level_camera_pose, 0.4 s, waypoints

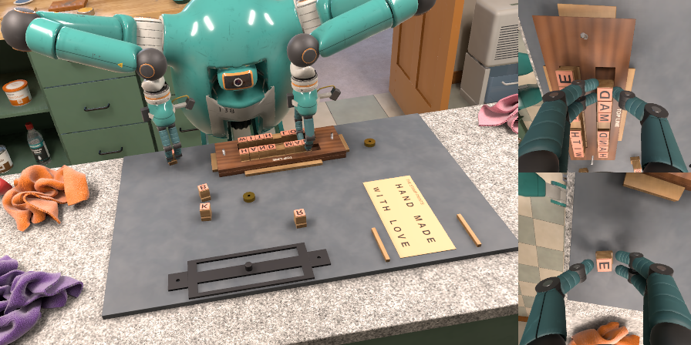R -286 698 1058, -1 100 0, 41 0 -91, 30, tips 0 -24 145, 12 23 147, -12 23 146. L 57 689 1044, 0 100 -1, 12 -1 -99, 17, tips 0 18 145, 12 -16 147, -12 -16 147. Base. Camera 1605, -5 60 80, 100 9 0
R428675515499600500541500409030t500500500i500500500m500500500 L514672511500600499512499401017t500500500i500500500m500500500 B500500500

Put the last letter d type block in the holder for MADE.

R428675515499600500541500409019t500507500i500493500m500495500 L514672511500600498512498401022t500503500i500497500m500497500 B500500499
